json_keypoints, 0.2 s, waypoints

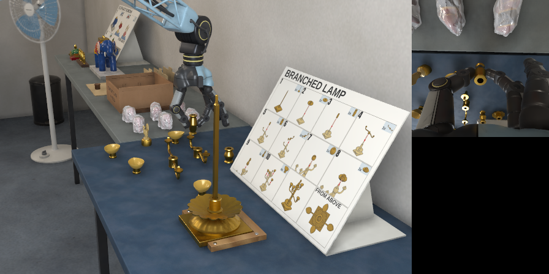R 826 511 51, 0 0 -100, 100 -3 0, 17, tips 0 -22 175, 30 99 175, 0 19 177, -30 95 176. Base. Camera 293 -820 522, 37 86 -34, 92 -39 1
{"arm": {"points": [826.5, 511.3, 171.3, 807.6, 511.8, 51.4, 845.0, 510.7, 51.3], "thumb": [0.0, -21.9, 174.8], "index": [30.3, 99.5, 174.7], "middle": [0.0, 18.9, 176.6], "ring": [-30.3, 94.9, 176.0]}, "base": [0.0, 0.0, 0.000]}

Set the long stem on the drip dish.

{"arm": {"points": [820.6, 492.5, 205.9, 808.9, 492.1, 86.0, 831.9, 492.7, 85.9], "thumb": [0.0, -12.7, 171.5], "index": [30.3, 99.1, 174.9], "middle": [0.0, 4.3, 171.1], "ring": [-30.3, 94.7, 176.1]}}
